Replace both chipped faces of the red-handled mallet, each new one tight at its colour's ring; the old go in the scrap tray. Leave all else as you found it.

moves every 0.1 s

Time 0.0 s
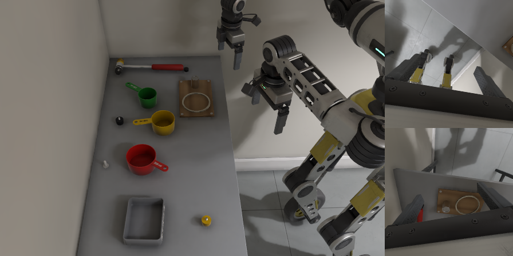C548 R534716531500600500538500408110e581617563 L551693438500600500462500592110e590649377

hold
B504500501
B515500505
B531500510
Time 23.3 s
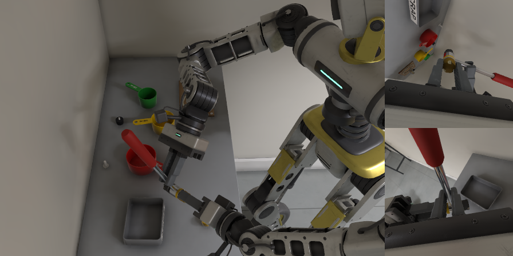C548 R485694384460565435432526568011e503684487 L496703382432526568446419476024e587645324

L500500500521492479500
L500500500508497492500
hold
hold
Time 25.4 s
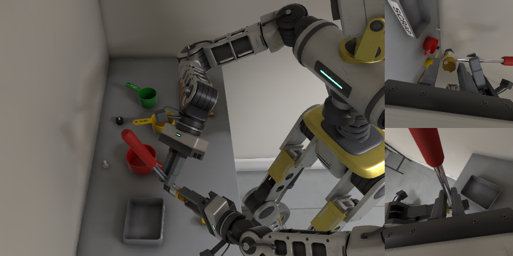C548 R485694384461565435432526568011e503684487 L496703382431526568480403516037e590649322

L500500500463514536500
L500500500463514536500
L500500500464514536500
L501500500464514536500
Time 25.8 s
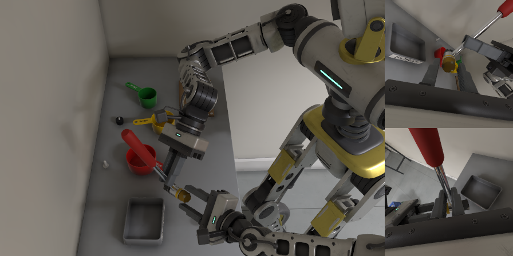C548 R485694384461565435432526568011e503684487 L496703382431526568537431563037e593655320

L500500500463513536500
L500500500463513536500
L500499500463514536500
L500500500463514536500e505509499
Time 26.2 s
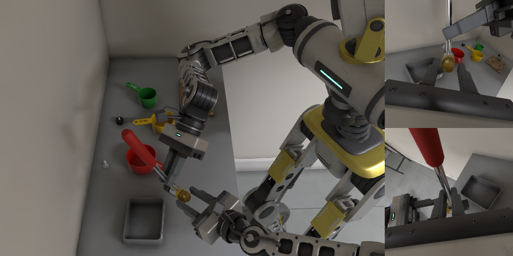C548 R485694384461565435432526568011e503684487 L496703382431526568571502571037e596661320

L500500500464514536500
L500500500464514535500
L500500500463513536500
L501500500463513536500
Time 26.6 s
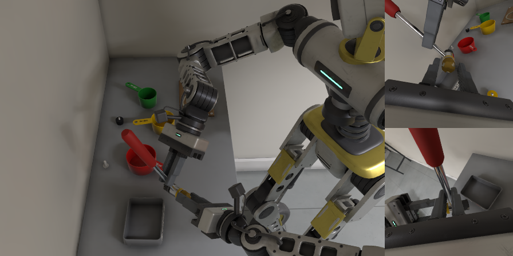C548 R485694384461565435432526568011e503684487 L496703382431526568561571535037e597665319

L501500500464513536500
L500500500464514536500
L500500501463514535500
L500500501463514536500
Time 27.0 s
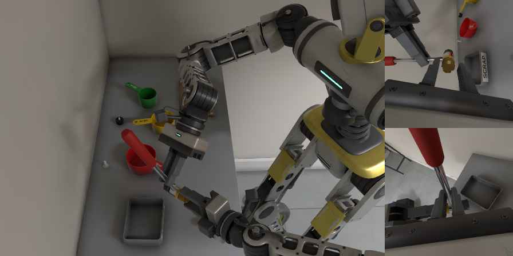C548 R485694384461565435432526568011e503684487 L496703382431526568514596478037e600671320

L500500501464514536500
L500500500464513536500
L500500500464513536500e503510502
L501500500463514536500
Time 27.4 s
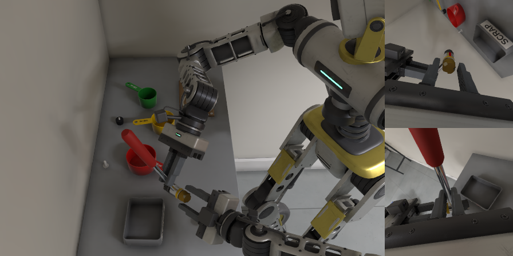C548 R485694384461565435432526568011e503684487 L496703382431525568459563434037e601677321

L500500500463514536500
L500500500464514536500
L500500500464514536500
L500499500463513536500
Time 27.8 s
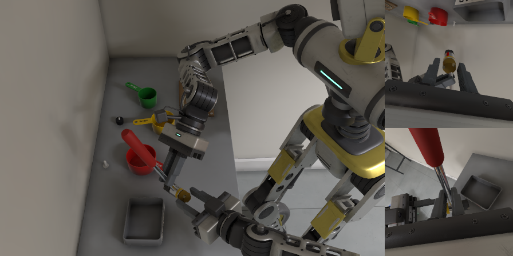C548 R485694384461565435432526568011e503684487 L496703382432525568428491431037e603683323

L500500500471510528500
L500500501487505513500
L500500500497501503500
hold
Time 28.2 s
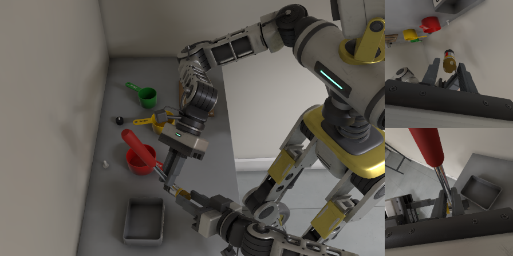C548 R485694384461565435432526568011e503684487 L496703382431526568429456445037e603686324

L500500500500500500463
hold
L501500501
hold
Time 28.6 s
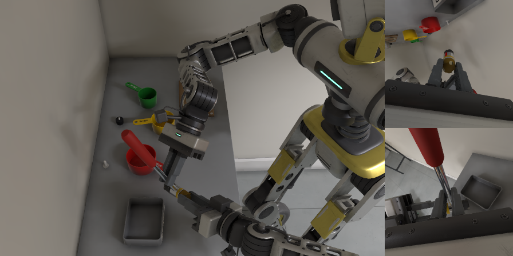C548 R485694384461565435431526568011e503684487 L496703382431526568429456445024e603685324

L501500501509497491500
L500500500524492477500
L500500500533488468500
L501500500536487464500
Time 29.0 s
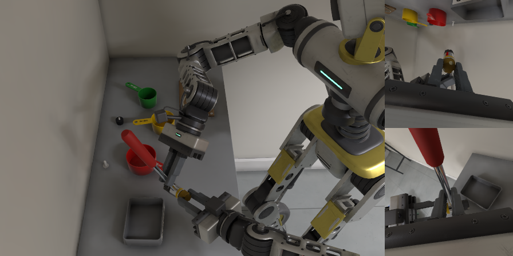C548 R485694384461565435432526568011e503684487 L496703382431526568431505428024e603683323

L501500501537486464500e496482494
L501500501537486464500
L501500500537487464500
L500500500537487464500
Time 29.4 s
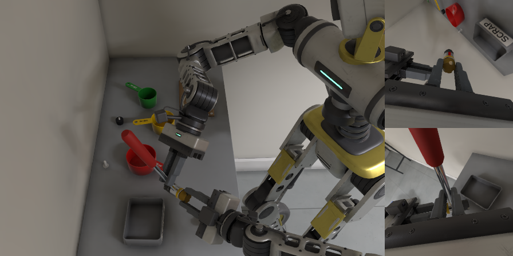C548 R485694384461565435432526568011e503684487 L496703382431526568468573440024e601676321

L500500500537487464500
L501500500537487464500
L501500500537487464500
L501500500537487464500
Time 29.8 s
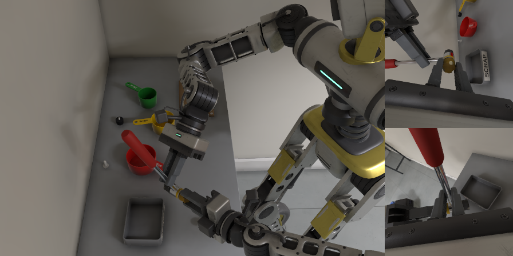C548 R485694384460565436432526568011e503684487 L496703382431526568525596489024e599671320

L500500500537487464500
L500500500536487464500
L501500500536487464500
L501500500537486464500
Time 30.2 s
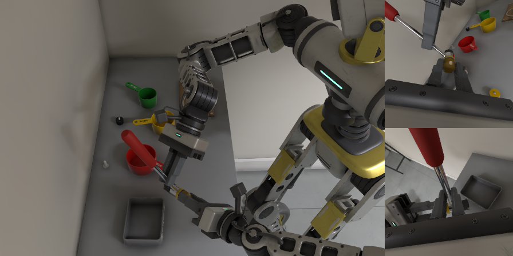C548 R485694384461565435432526568011e503684487 L496703382431526568567560545024e597665319

L501500500537486464500
L501500500537487464500
L500500500537487464500
L500500500536487464500
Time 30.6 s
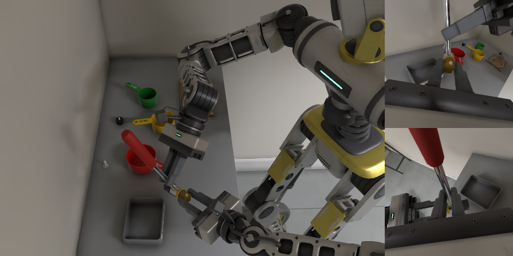C548 R485694384461565435432526568011e503684487 L496703382431526568567486573024e595660320

L501500500536487465500
L501500501537486464500
L501500501537487464500
L501500501537487464500
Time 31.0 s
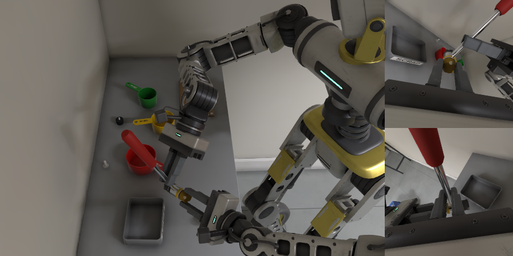C548 R485694384461566435432526568011e503684487 L496703382431526568526422556024e593655320

L501500500537487464500
L501500500536487464500e491482505
L501500501536487464500
L501500501537487464500
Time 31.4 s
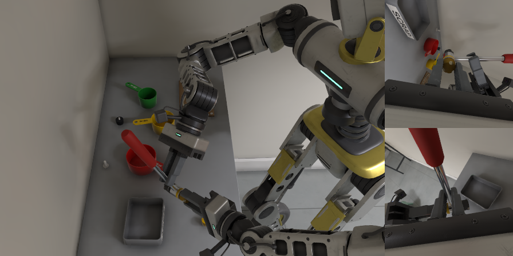C548 R485694384461565435432526568011e503684487 L496703382431526568469405505024e589648322

L501500501537487464500
L501500500537487464500
L501500501528490473500
L500500501513495487500
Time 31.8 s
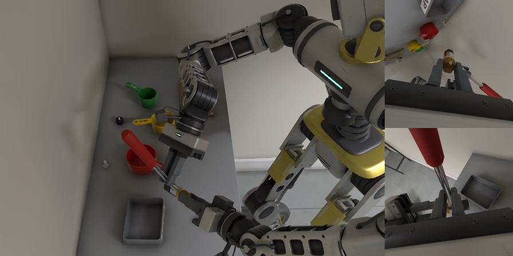C548 R485694384461565435431526568011e503684487 L496703382431526568435436459024e586643324

hold
L501500500
hold
L501500500500500500513
hold
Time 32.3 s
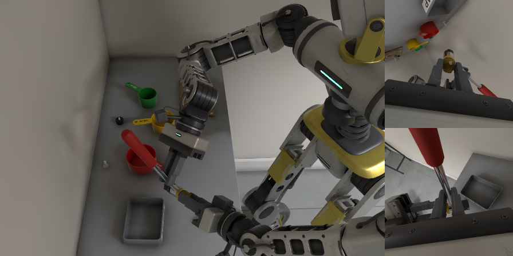C548 R485693384461565435431526568011e503684487 L497703382431526568435437458036e586643324

hold
hold
L500500500492504508500
L500500500477509523500e502505498
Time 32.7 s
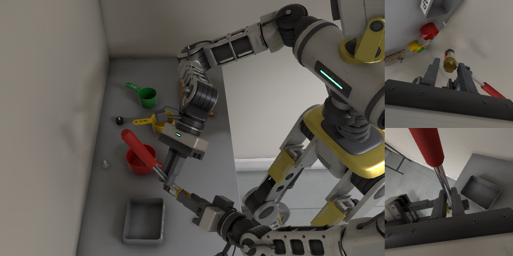C548 R485693384460565435432526568011e503684487 L497703382432526568440427467037e587643324

L500500500467512533500
L500499501464514536500
L500500500463514536500
L500500500463513536500
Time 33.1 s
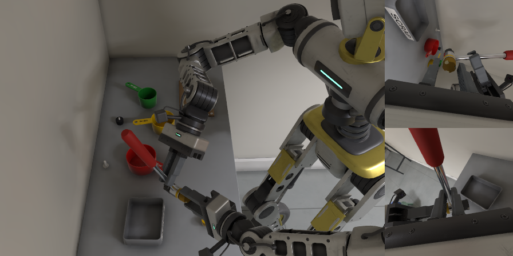C548 R485694384461565435432526568011e503684487 L496703382431526568487404523037e589648322

L500500500463513536500
L500499500463514536500
L500499500463514536500
L500500500463514536500
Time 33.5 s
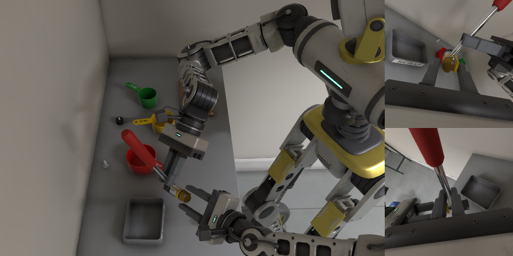C548 R485694384461565435432526568011e503684487 L496703382431526568543439566037e593654320

L501500500464514536500
L500500500464514536500
L500500500463513536500
L500500500463513536500
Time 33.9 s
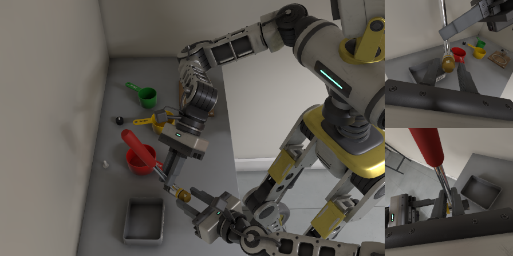C548 R485694384461565435432526568011e503684487 L496703382431526568572512568037e596660319

L500500500464514536500
L500500500464514536500
L500500500463513536500
L500500500463513536500
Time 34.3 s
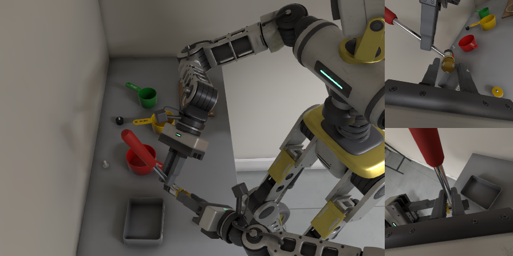C548 R485694384461565435432526568011e503684487 L496703382431526568557577528037e598666319

L500500500464514535500
L501500500464514535500
L501500500464513536500
L500500500463513536500
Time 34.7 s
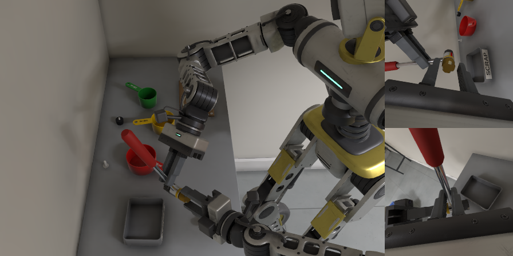C548 R485694384461565435432526568011e503684487 L497703382431526568507595471037e600671320

L500500501463514536500e502510502
L500500501464514536500
L500500500464514536500
L500500500463514536500
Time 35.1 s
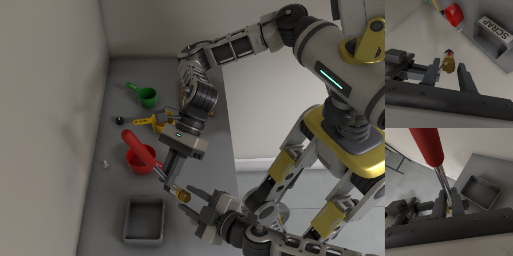C548 R485694384461565435432526568011e503684487 L496703382432526568452555432037e601677321

L500500500463513536500
L500500500464513536500
L501499500464514536500
L500500500463514536500e502511504
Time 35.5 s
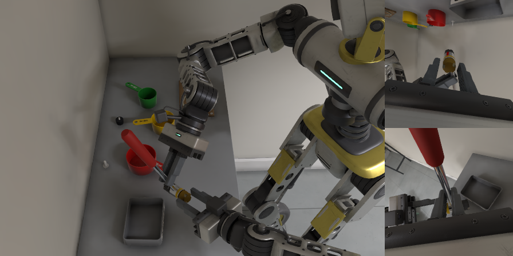C548 R485694384461565435432526568011e503684487 L497703382431526568427481434037e603683323

L500500501471511528500
L500500501486505513500
hold
hold
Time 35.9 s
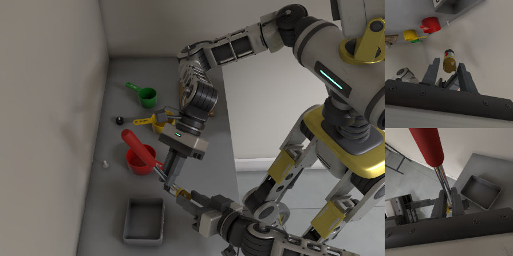C548 R485693384461565435432526568011e503684487 L496703382431526568429456445037e603685324

L500500500501500500463
hold
hold
hold
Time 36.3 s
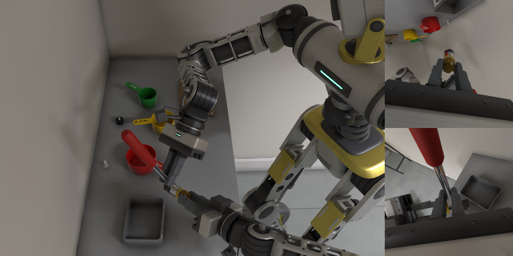C548 R485694384461565435431526568011e503684487 L496703382431525568429456445024e603685324

L501500500508497492500
L501500500523492477500
L500500500533488467500
L500500500537487464500
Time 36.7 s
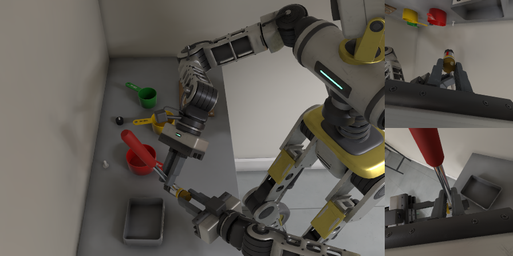C548 R485694384461565435432526568011e503684487 L496703382431525568431505428024e603682323

L501500500537486464500
L501500500537486464500
L501500500537487464500
L500500500537487464500
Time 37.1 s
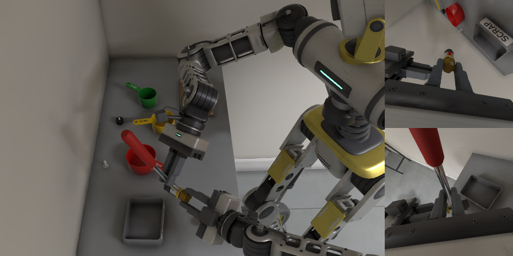C548 R485694384460565435432526568011e503684487 L496703382431525568468573440024e602677321

L500500500537487464500e495482496
L501500500537487464500
L501500500536487464500
L501500500537487464500
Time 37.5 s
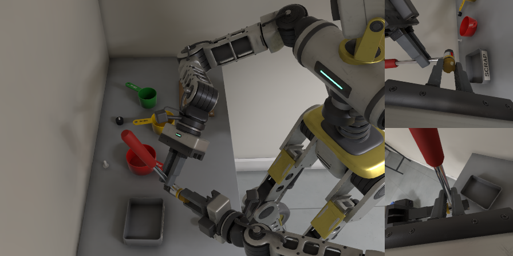C548 R485694384460565435432526568011e503684487 L496703382431526568525596489024e600670320

L501500500537487464500
L501500500537487464500
L500500500537487464500
L500500501537487464500
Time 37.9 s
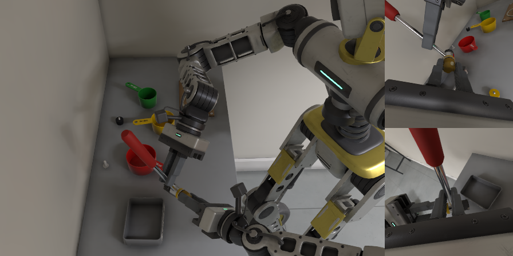C548 R485694384460565436432526568011e503684487 L496703382431526568566560545024e598665319

L501500500537487464500
L501500500537487464500
L501500500536487465500
L501500500536487465500
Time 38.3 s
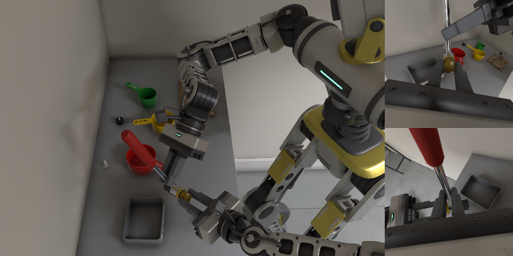C548 R485694384461565435432526568011e503684487 L496703382431526568567487573024e596660319

L501500500537487464500
L501500500537487464500
L501500500537487464500
L501500500537487464500
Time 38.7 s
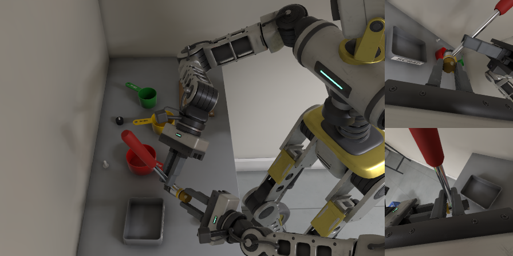C548 R485694384461565436432526568011e503684487 L497703382431526568526422557024e593654320

L502500500537487464500
L502499499537487464500
L502499499537487465500
L502499499537487465500
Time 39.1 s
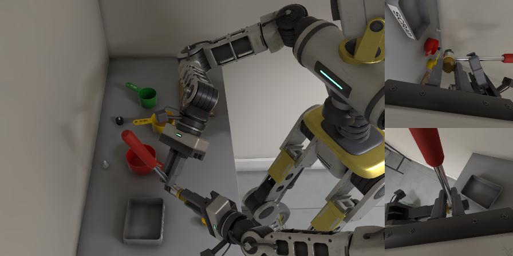C548 R486694384461565435432526568011e503684486 L497703381431526568469405505024e590648322

L502499499537487465500
L503499498537487464500
L502500499529490472500e494488505
L500500500514495487500
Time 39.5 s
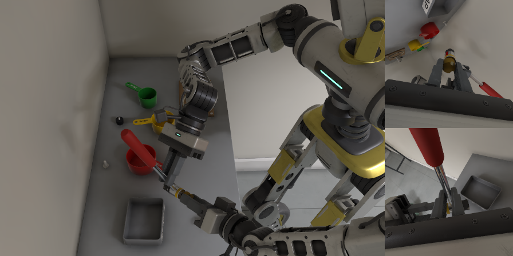C548 R485693384460565435432526568011e503684487 L498703381432526568435436459024e587642324

hold
hold
hold
R500500502498503497500 L504498497
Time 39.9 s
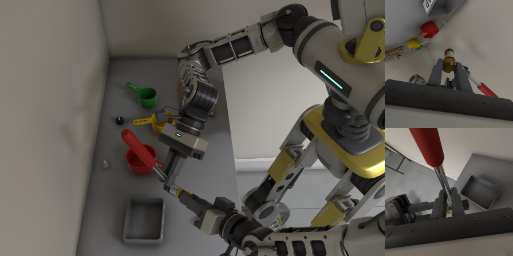C548 R485694384460565435432527568011e503684487 L498703381432525568435437458024e587642324

R500501504495508492500 L507497494499500501500
R499501507491515485500e507514502 L508498492493502505500
R498502510488521480500 L506500492486505511500
R498503512486524477500 L500503497477509519500
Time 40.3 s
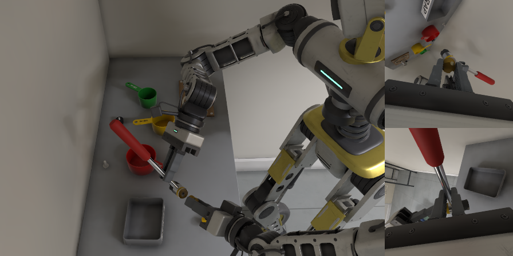C548 R485695388460565435460551576011e506689488 L500702377432527568442424472024e590641323

R498503512485525476500 L494506501469512525500
R498503512484525475500 L492508504464515529500
R498503513484526475500 L490508504463516530500
R498503513484526475500 L490508504463516530500
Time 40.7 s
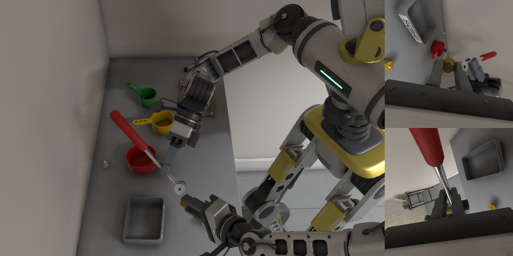C548 R484696393460564435513574565011e511697490 L496706379434534567481406528024e589645323

R498504512484525474500 L490508504463517530500
R498503512484525474500e516520498 L490509505463518529500
R498503512485525475500e517520496 L490509505464519529500
R497504512485525475500 L491508504464520529500
